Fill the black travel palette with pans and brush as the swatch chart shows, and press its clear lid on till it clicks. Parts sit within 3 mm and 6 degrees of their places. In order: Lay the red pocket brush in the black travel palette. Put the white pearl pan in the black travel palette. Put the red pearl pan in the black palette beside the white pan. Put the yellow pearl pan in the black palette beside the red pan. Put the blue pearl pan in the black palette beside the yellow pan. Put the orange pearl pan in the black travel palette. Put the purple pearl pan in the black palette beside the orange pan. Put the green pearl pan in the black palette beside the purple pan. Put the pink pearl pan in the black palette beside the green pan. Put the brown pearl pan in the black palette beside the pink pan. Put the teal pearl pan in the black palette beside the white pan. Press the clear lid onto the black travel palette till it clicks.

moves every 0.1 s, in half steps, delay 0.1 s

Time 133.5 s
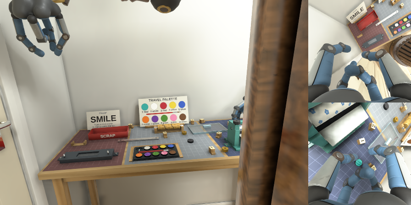C515 R616589460445583491483500599030t500478679i550500679m500527679r526500613e627522366 L414487400490592537596500527030t500522679i550500679m500473679r526500614e515447407

hold
R500498497
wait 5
R497496497
hold
hold
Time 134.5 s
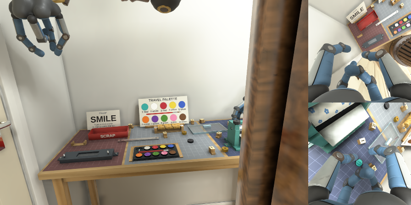C515 R615589460445583491483500599030t500478679i550500679m500527679r526500613e627522365 L414487400490592537596500527030t500522679i550500679m500473679r526500614e515447407

hold
R499500504
R499502510
R499504510
R499504507
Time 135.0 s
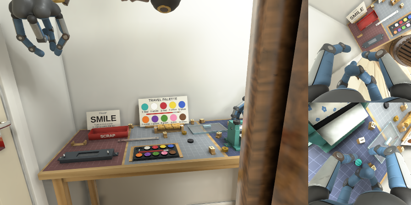C515 R615589461445583491483500599030t500478679i550500679m500527679r526500613e628522367 L414487400490592537596500527030t500522679i550500679m500473679r526500614e515447407

R500506503
R499508501
R499512499
R500514497
